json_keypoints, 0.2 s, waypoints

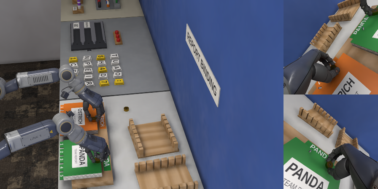R 510 -181 929, 0 0 -100, 100 6 0, 14, tips 7 32 123, 24 59 125, 6 63 126, -10 40 59, -21 40 53. L 509 82 929, 0 2 -100, -93 37 1, 8, tips 33 -38 122, 24 -65 126, 5 -56 123, -10 -40 59, -21 -40 53. Base. Camera 520 -1451 2135, 11 81 -58, 99 -14 0
{"right": {"points": [509.8, -181.7, 1049.2, 492.7, -182.4, 929.2, 526.7, -180.2, 929.2], "thumb": [6.6, 31.7, 123.2], "index": [24.1, 58.6, 125.4], "middle": [5.8, 62.8, 125.6], "ring": [-9.6, 40.1, 58.9], "little": [-21.3, 39.9, 53.4]}, "left": {"points": [508.8, 80.1, 1048.8, 495.7, 87.0, 928.9, 521.4, 76.9, 928.7], "thumb": [33.1, -37.7, 121.7], "index": [23.8, -65.0, 125.7], "middle": [5.1, -55.6, 123.1], "ring": [-9.9, -40.5, 59.3], "little": [-21.2, -40.0, 53.4]}, "base": [0.0, 0.0, 0.000]}

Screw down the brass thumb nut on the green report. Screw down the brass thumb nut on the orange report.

{"right": {"points": [510.1, -181.6, 1049.4, 500.5, -180.1, 929.4, 520.3, -183.2, 929.5], "thumb": [22.5, 54.7, 115.2], "index": [21.6, 49.4, 121.8], "middle": [5.4, 49.8, 120.1], "ring": [-9.7, 41.1, 57.3], "little": [-21.2, 40.8, 52.2]}, "left": {"points": [508.5, 77.4, 1051.6, 501.2, 85.1, 931.7, 515.6, 70.8, 931.6], "thumb": [12.1, -67.1, 106.7], "index": [20.6, -42.7, 116.7], "middle": [5.6, -48.6, 118.7], "ring": [-9.9, -41.0, 57.5], "little": [-21.1, -40.8, 52.0]}, "base": [0.1, -0.1, 0.000]}
